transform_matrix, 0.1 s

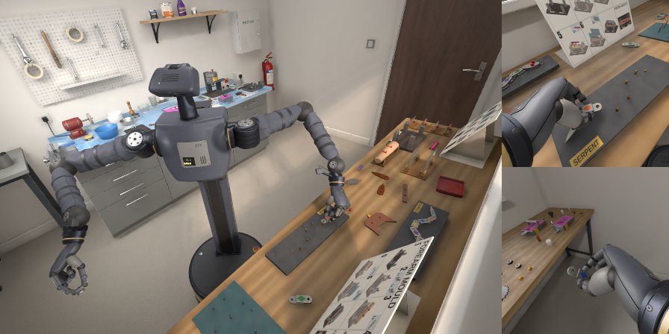R 560 -330 143, 45 51 -73, 75 -66 0, 6, tips 15 33 124, 15 63 125, 6 45 63, -10 42 56, -22 41 51. L 271 537 46, 16 -41 -90, -93 -36 0, 5, tips 15 -33 124, 16 -61 126, 7 -45 63, -10 -43 56, -22 -41 51. Base. Camera 985 261 824, -83 -3 -56, 2 100 -9
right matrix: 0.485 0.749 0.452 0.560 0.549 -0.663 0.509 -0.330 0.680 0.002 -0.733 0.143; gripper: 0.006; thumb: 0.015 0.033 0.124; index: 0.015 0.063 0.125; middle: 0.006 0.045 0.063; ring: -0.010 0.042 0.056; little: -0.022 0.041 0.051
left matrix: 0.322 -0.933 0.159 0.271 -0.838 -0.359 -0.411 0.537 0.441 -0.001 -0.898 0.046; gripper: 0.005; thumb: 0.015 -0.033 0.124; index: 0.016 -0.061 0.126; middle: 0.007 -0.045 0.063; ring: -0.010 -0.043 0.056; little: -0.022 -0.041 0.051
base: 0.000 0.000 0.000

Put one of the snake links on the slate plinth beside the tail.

right matrix: 0.485 0.749 0.452 0.560 0.549 -0.663 0.509 -0.330 0.681 0.002 -0.733 0.143; gripper: 0.000; thumb: 0.017 0.044 0.120; index: 0.018 0.052 0.121; ring: -0.010 0.043 0.056; little: -0.021 0.041 0.051
left matrix: 0.321 -0.934 0.159 0.271 -0.838 -0.358 -0.411 0.537 0.440 -0.001 -0.898 0.041; gripper: 0.000; thumb: 0.016 -0.047 0.119; index: 0.018 -0.046 0.121; middle: 0.007 -0.046 0.063; little: -0.021 -0.041 0.051
